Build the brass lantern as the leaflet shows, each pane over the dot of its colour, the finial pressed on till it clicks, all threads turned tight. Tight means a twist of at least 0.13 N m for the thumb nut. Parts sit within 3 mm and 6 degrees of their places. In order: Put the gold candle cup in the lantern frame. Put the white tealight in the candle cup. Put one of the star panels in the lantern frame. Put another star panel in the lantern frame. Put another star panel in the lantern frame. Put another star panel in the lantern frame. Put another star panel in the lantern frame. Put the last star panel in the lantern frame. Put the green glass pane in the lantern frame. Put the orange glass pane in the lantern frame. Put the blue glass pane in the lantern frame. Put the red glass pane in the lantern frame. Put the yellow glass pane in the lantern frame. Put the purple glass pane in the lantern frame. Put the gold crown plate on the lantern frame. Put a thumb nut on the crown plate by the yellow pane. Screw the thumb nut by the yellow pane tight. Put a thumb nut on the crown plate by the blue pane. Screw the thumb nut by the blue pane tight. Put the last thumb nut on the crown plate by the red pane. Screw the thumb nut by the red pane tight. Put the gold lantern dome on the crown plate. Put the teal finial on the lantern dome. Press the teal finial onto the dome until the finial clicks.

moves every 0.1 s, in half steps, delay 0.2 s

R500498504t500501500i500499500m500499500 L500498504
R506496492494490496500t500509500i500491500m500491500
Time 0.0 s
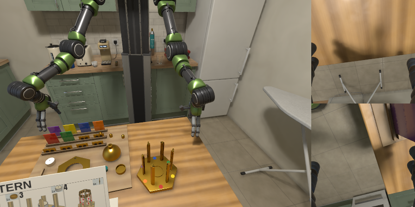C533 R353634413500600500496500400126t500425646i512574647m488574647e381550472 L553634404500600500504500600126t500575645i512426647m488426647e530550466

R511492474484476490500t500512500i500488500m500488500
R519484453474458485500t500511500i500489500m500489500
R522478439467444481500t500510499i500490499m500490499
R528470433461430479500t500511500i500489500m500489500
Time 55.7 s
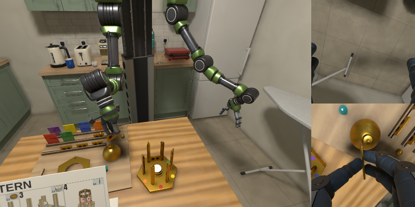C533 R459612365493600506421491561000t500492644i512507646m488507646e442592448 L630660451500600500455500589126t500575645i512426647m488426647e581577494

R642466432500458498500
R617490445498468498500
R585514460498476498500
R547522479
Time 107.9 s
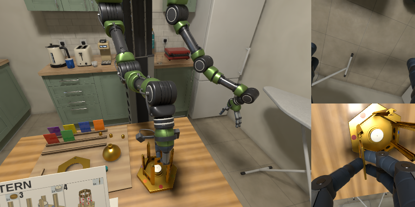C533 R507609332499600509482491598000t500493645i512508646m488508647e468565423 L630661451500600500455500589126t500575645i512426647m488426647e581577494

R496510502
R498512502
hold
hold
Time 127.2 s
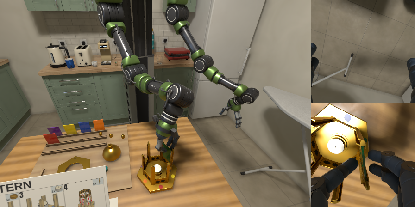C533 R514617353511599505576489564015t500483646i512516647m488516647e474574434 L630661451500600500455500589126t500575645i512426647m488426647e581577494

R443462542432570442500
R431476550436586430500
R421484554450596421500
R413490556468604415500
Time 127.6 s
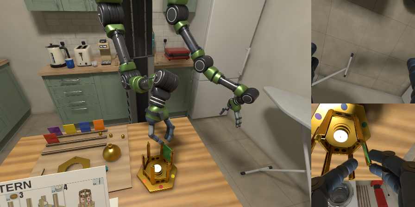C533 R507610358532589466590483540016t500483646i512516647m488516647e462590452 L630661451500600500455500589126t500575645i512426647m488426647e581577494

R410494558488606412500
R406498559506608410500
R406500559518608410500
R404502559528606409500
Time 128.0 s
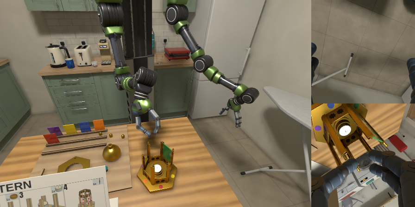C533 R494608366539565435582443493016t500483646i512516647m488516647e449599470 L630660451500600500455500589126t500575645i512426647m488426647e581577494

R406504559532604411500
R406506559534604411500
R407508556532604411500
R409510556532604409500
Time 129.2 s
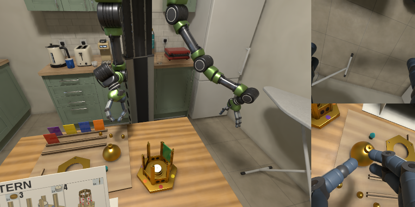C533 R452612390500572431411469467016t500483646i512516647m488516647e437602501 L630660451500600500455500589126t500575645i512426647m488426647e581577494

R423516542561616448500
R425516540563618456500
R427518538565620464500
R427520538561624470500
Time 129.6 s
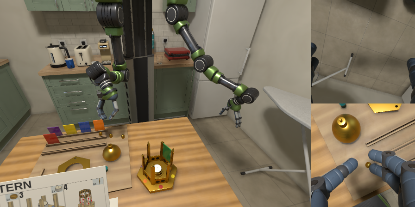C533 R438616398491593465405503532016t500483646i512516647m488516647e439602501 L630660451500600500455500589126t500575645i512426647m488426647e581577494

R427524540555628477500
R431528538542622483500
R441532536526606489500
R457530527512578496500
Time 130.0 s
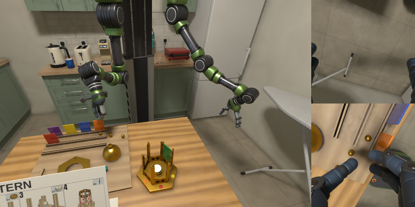C533 R426620405494600502447495585016t500483646i512516647m488516647e438602494 L630660451500600500455500589126t500575645i512426647m488426647e581577494

R474520517
R488510508500520500500
hold
R498500502500502500500
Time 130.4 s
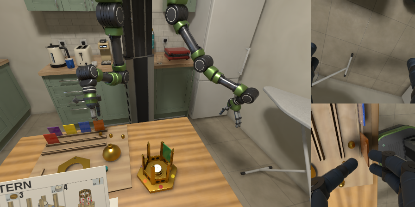C533 R421624408498600508478491597016t500483646i512516647m488516647e439602496 L630660451500600500455500589126t500575645i512426647m488426647e581577494

hold
R498502502
R496522510494500498500
R497544520488500498500
R497562520488500498500
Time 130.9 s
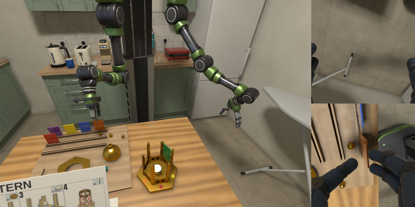C533 R421624408498600508479491597016t500483646i512516647m488516647e439602497 L630660451500600500455500589126t500575645i512426647m488426647e581577494

R498566516
R498550506
hold
hold
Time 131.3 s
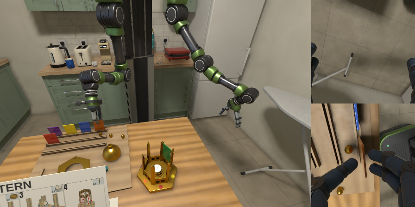C533 R420633411499600503479497598016t500483646i512516647m488516647e442601506 L630660451500600500455500589126t500575645i512426647m488426647e581577494

Rt500505500i500495500m500495500
Rt500506500i500494500m500494500
Rt500506500
Rt500506500i500494500m500494500
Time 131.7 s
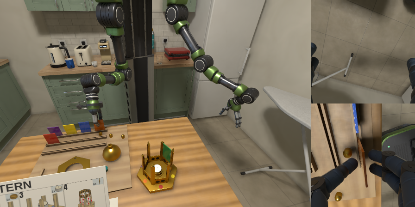C533 R420636410499600503479497598012t500486646i512514647m488514647e442601506 L630660451500600500455500589126t500575645i512426647m488426647e581577494

Rt500506500i500494500m500494500
Rt500501500i500494500m500494500
Rt500505497i500497498m500497498
Rt500511494i500493496m500493496
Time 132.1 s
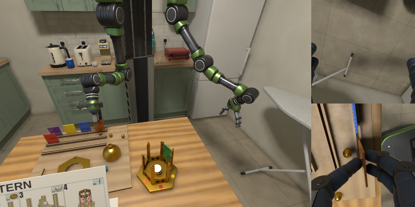C533 R420636410499600503479497598000t500491647i512508647m488508647e442601506 L630660451500600500455500589126t500575645i512426647m488426647e581577494

Rt500517491i500490494m500490494
Ri500489494m500489494
Rm500488495
hold
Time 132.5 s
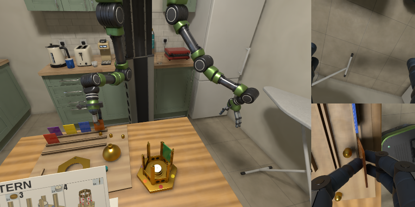C533 R420636410499600503479497598000t500493645i512507646m488507646e442601506 L630660451500600500455500589126t500575645i512426647m488426647e581577494

hold
R504470498500488500500
R512442490498472500500
R527428473490436504500
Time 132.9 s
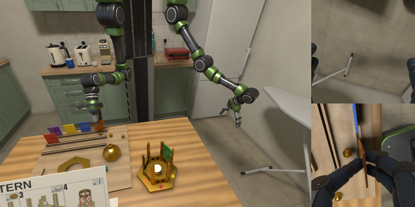C533 R420635410499600503478497598000t500493645i512507646m488507646e442601506 L630660451500600500455500589126t500575645i512426647m488426647e581577494

R541432461480406509500
R551446453464384517500
R555454451449378523500
R557460450437380532500
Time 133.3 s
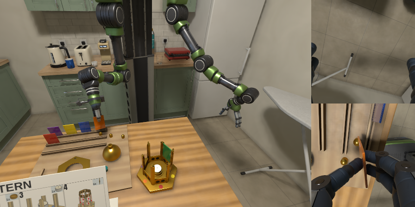C533 R426625405495600493440503580000t500493645i512507646m488507646e440602500 L630660451500600500455500589126t500575645i512426647m488426647e581577494

R555462453431384538500
R557464452431386546500
R557466448435388554500
R559468444440390564500
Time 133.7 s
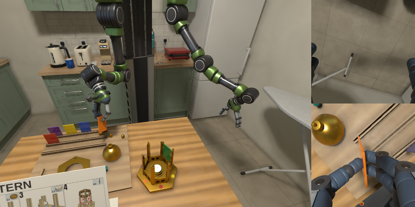C533 R433619397493592460406507533000t500493645i512507646m488507646e440601502 L630660451500600500455500589126t500575645i512426647m488426647e581577494

R560468440446392571500
R562466438452394579500
R564464434460396587500
R568466434466398593500
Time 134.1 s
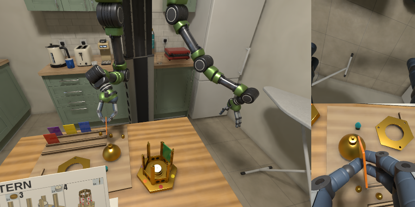C533 R444613386499569428410468471000t500493645i512507646m488507646e438602501 L630660451500600500455500589126t500575645i512426647m488426647e581577494

R568466432473400597500
R570466430477402599500
R568464430479404601500
R570464430479406601500
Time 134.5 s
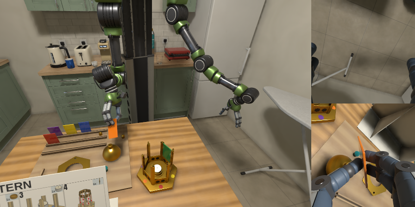C533 R455608375510557419464426443000t500493645i512507646m488507646e437602487 L630660451500600500455500589126t500575645i512426647m488426647e581577494

R570466430477406603500
R570468430477406603500
R570468428479406603500m500488494
R568470428483404602500
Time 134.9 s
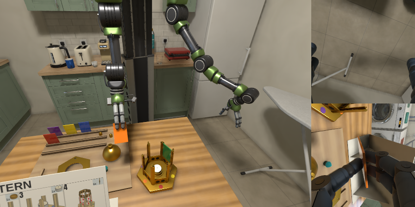C533 R467602363521555419537419454000t500493645i512507646m488507646e442600473 L630661451500600500455500589126t500575645i512426647m488426647e581577494

R568472428491404602500
R566474430503402600500
R564476430517400598500
R560478432534400589500
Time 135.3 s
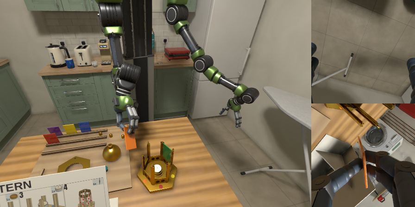C533 R479598352529564429589454494000t500493645i512507646m488507646e449596461 L630660451500600500455500589126t500575645i512426647m488426647e581577494

R556482436552402581500
R549488443570412568500
R541494451582422558500
R531508463575438544500
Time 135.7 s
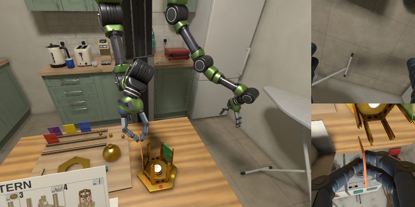C533 R487597343525587457594491534000t500493645i512507646m488507646e457589446 L630661451500600500455500589126t500575645i512426647m488426647e581577494

R523524473559450530500
R514530488538468517500
hold
hold
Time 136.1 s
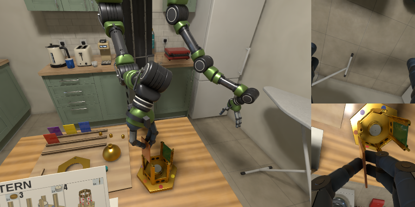C533 R493600337508600502577492563000t500493645i512507646m488507646e467566423 L630661451500600500455500589126t500575645i512426647m488426647e581577494

R498502502
hold
hold
hold
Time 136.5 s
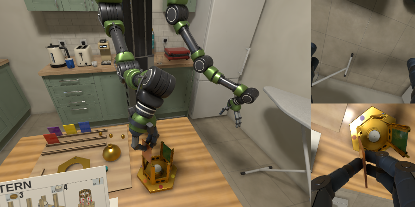C533 R493601337507600506576491565000t500493645i512507646m488507646e468565422 L630661451500600500455500589126t500575645i512426647m488426647e581577495

R500502500500498496500
R500506500500496492500
R500510500500496492500
R498512500
R498512502
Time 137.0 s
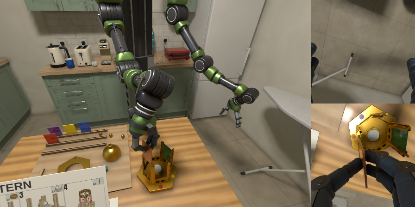C533 R493602337509599506575489566000t500493645i512507646m488507646e467565422 L630661451500600500455500589126t500575645i512426647m488426647e581577494

R498512502
R498508502
hold
hold
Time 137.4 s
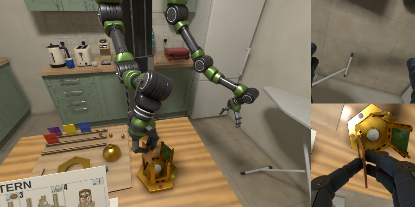C533 R493604336510599506574488566000t500493645i512507646m488507646e467566422 L630661451500600500455500589126t500575645i512426647m488426647e581577494

R498500502
hold
Rt500514494m500487494
R498512502
R498534502
R498562502
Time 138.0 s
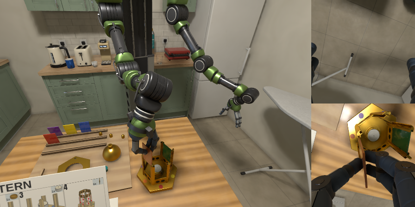C533 R493604336510599506574488566000t500493645i512507646m488507646e467566422 L630661451500600500455500589126t500575645i512426647m488426647e581577494

R498582502
R498588502
R498584504
R498566504
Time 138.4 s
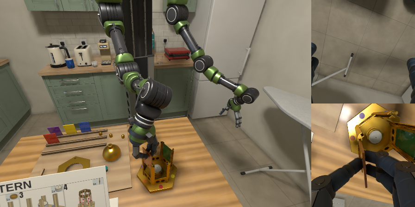C533 R493614336510599506574488566000t500493645i512507646m488507646e466568424 L630661451500600500455500589126t500575645i512426647m488426647e581577494

R498540504
hold
hold
R498500502
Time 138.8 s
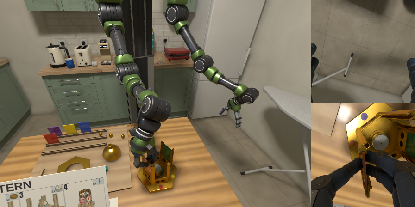C533 R493624337510599506574488566000t500493645i512507646m488507646e466569425 L630661451500600500455500589126t500575645i512426647m488426647e581577494

hold
hold
Rt500511495i500492497m500490495
Rt500504499i500497499m500497499
Rt500499500i500501500m500501500
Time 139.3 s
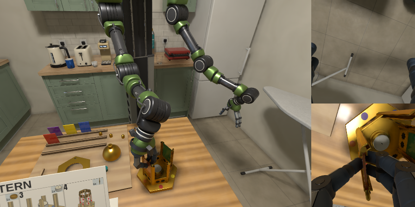C533 R493624336510599506574488566000t500492645i512508646m488508646e466568424 L630661451500600500455500589126t500575645i512426647m488426647e581577494

Rt500498500i500502500m500502500
Rt500497500i500503500m500503500
Rt500496500i500504500m500504500
Rt500493500i500506500m500506500
Ri500504500
hold
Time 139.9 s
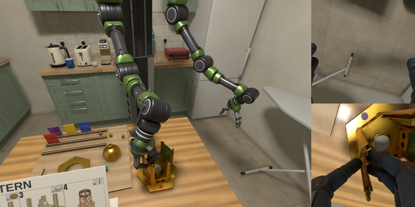C533 R493625336510599506574488566006t500488646i512512646m488511647e466569424 L630661451500600500455500589126t500575645i512426647m488426647e581577494

hold
hold
hold
R498466502
R494436504498504498500i500501500
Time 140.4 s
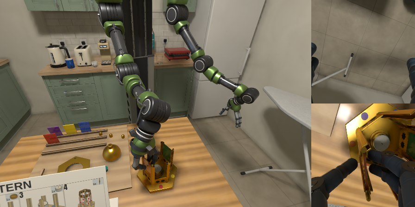C533 R493625336510599506574488566015t500483645i512515646m488516647e466569425 L630661451500600500455500589126t500575645i512426647m488426647e581577494

R478422517482528490500
R461432535463556481500
R443456552445580467500
R434472560433592456500
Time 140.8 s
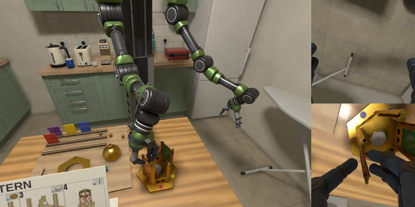C533 R491615338514599497581490558015t500483645i512516646m488516647e464573428 L630661451500600500455500589126t500575645i512426647m488426647e581577494

R426486566432600444500
R424492568438604436500
R418496568452606427500
R416500570466608421500
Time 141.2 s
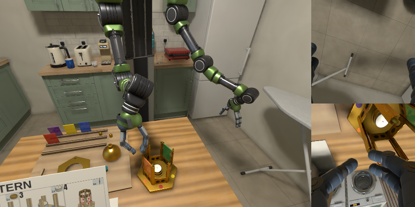C533 R483611345526587458596482522015t500483645i512516646m488516647e456588444 L630660451500600500455500589126t500575645i512426647m488426647e581577494

R412502570482608416500
R410502570494608412500
R410504570504606410500
R410504570508606408500
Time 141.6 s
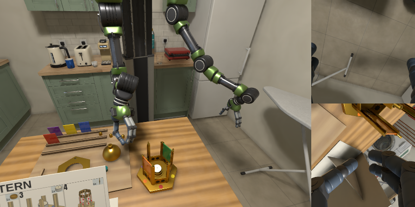C533 R468611356523563426572438469015t500483645i512516646m488516647e444599468 L630660451500600500455500589126t500575645i512426647m488426647e581577494

R412506570512604408500
R412506568512604408500
R414508568514604408500
R414508568514604408500
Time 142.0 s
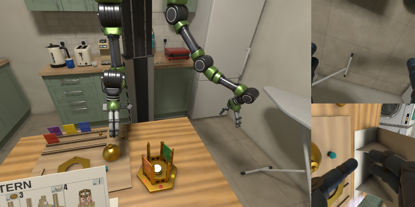C533 R454612366509559420507419442015t500483645i512516646m488516647e439601479 L630660451500600500455500589126t500575645i512426647m488426647e581577494

R416508568514606408500
R416508566514606410500
R418510564518608414500
R418510562520610417500
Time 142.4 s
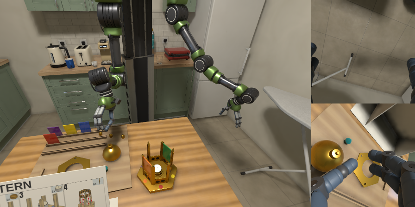C533 R441613376496563423445434449015t500483645i512516646m488516647e437602487 L630660451500600500455500589126t500575645i512426647m488426647e581577494

R420510560526612421500
R422510558530614425500
R423512554538616431500
R425514552544616437500
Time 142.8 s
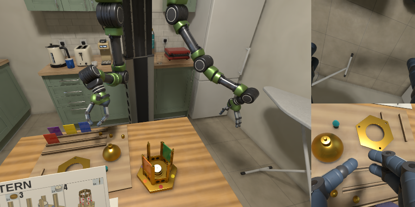C533 R427615387483579441402478498015t500483645i512516646m488516647e438602496 L630660451500600500455500589126t500575645i512426647m488426647e581577494

R427514550551618445500
R427516548555618451500
R429518548555620457500
R429522546551622463500
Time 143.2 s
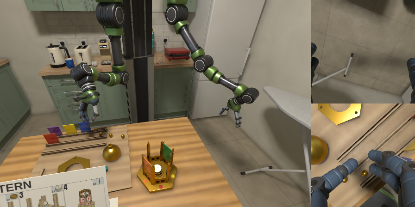C533 R416618394483594470413501550015t500483645i512516646m488516647e438602493 L630660451500600500455500589126t500575645i512426647m488426647e581577494

R437526544539610473500
R447528537526592483500
R467522527514562494500
hold
